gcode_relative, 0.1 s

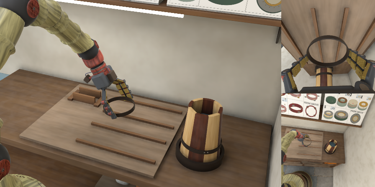R 608 103 104, 22 -42 -88, 92 40 4, 129. Base. Camera -133 -713 839, 62 59 -52, 70 -72 1

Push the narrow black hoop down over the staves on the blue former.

G91 G1 X2.9 Y-19.4 Z14.7 A-1.3 B-0.8 C0.7 S117.7
